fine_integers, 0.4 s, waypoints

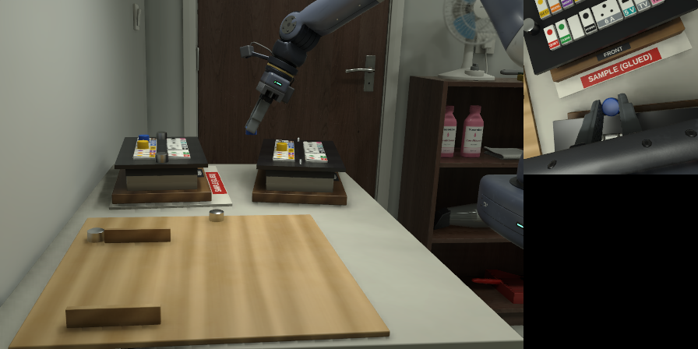R 560 -336 138, 44 1 -90, 0 -100 -1, 23. Base. Camera 664 823 308, -11 -97 -23, -99 10 2
56043,-33626,13841,-30501,82,-7093,2273,0,0,0

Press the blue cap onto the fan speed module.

48746,-41417,13545,-30544,-35,-7016,1217,21,30,-1
